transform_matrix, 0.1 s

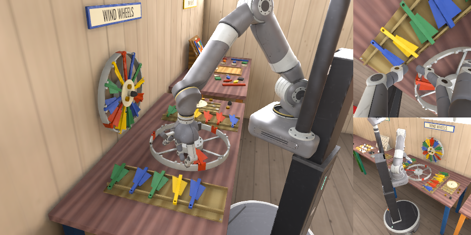R 243 466 928, 0 -2 -100, 95 -31 1, 19, tips 0 -22 176, 30 123 159, 0 20 178, -30 124 157. Base. Camera -291 1059 1520, 63 -63 -46, -70 -71 2
matrix: 0.307 0.952 0.000 0.243 0.951 -0.307 -0.023 0.466 -0.022 0.007 -1.000 0.928; gripper: 0.019; thumb: 0.000 -0.022 0.176; index: 0.030 0.123 0.159; middle: 0.000 0.020 0.178; ring: -0.030 0.124 0.157
base: 0.000 0.000 0.000

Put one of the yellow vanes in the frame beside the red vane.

matrix: 0.007 1.000 0.009 0.227 1.000 -0.007 -0.005 0.496 -0.005 0.009 -1.000 0.928; thumb: 0.000 -0.023 0.176; index: 0.030 0.126 0.156; ring: -0.030 0.124 0.158
